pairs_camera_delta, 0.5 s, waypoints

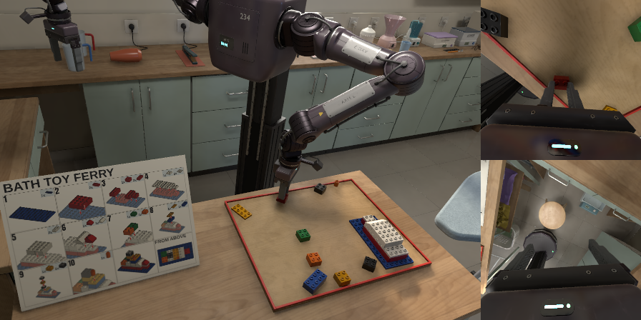R -544 -310 1090, -8 82 57, -79 -40 46, 110. L 144 109 1151, -8 81 58, -45 49 -75, 24. Base. Camera 779, 8 -81 -57

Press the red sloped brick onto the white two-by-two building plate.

R: position x=+0 y=+0 z=+0 | L: position x=+3 y=-9 z=-8 rotation rx=+0.0 ry=+0.5 rz=+0.3 grip=-6 | base forward=+0 left=+0 turn_left=+0.0
